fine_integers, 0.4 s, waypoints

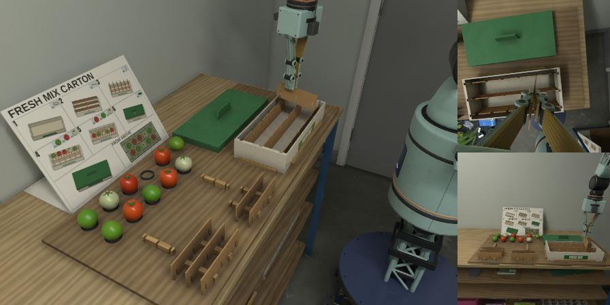R 529 80 171, 1 4 -100, -26 -97 -4, 2. Base. Camera 161 1184 695, 39 -72 -58, -88 -48 1
52887,8035,17073,-30753,4029,-2,186,0,0,0

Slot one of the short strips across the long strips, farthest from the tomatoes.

53367,1041,15930,-31308,433,-26,15,51,0,1
